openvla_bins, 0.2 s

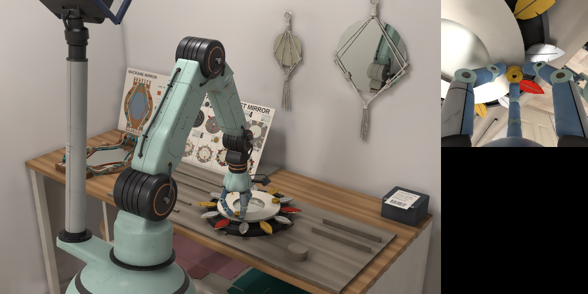R 57 209 1804, 2 93 38, -66 29 -69, 31, tips 0 -23 147, 20 12 147, -21 12 147. Base. Camera 950, -2 -92 -38

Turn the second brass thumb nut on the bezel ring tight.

128 128 128 128 133 130 16 128 130 128 126 127 128 130 127 128 128 128 128
